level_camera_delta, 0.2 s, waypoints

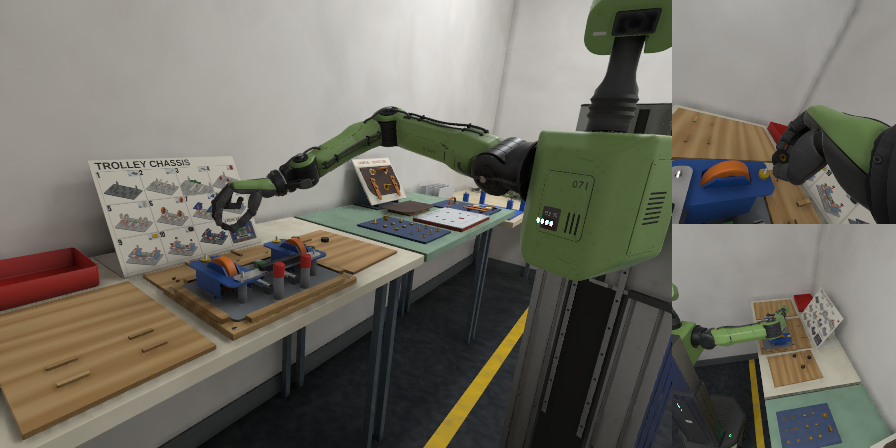R -232 227 797, -40 86 -32, -84 -49 -25, 19, tips 15 29 124, 23 64 125, 6 63 125, -10 43 56. Base. Camera 383, 2 26 97, 100 -6 0

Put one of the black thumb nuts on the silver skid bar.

R517500464513480489485t502516495i499492498m500492497r500500500 B500500500
